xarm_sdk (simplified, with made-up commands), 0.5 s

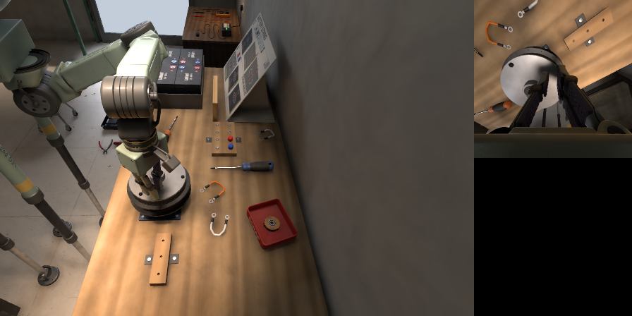R 558 -380 137, 0 -1 -100, -67 -74 1, 15. Camera 649 -766 636, 18 66 -73, 98 -19 7
arm.set_servo_cartesian([558.2, -379.8, 136.9, 179.7, -0.1, -42.0])
arm.set_gripper_position(106)

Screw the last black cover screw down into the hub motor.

arm.set_servo_cartesian([527.3, -379.0, 135.1, 180.0, 0.0, 20.8])
